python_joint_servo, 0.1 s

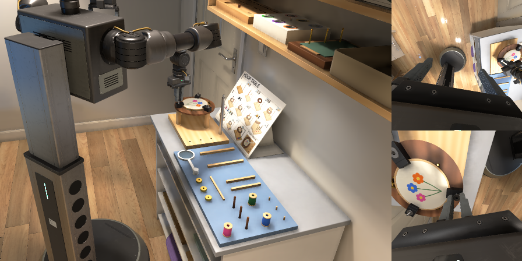R joints 89 16 -110 89 -70 0 -88, 532 -137 170, 0 0 -100, -95 31 0, 16. L joints 143 31 -117 122 -68 39 -157, 420 222 499, 0 0 -100, 42 -91 0, 110. Torso joints 846. Base. Camera -809 -1058 930, 74 45 -50, 54 -84 5
right.servo_j([1.560, 0.278, -1.924, 1.556, -1.218, -0.002, -1.543])
right.gripper.move(0.016)
left.servo_j([2.499, 0.543, -2.046, 2.131, -1.194, 0.682, -2.748])
left.gripper.move(0.110)
torso.move(0.846)
base.move(0.000, 0.000, 0.000)

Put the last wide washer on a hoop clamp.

right.servo_j([1.546, 0.275, -1.930, 1.545, -1.207, -0.013, -1.550])
right.gripper.move(0.000)
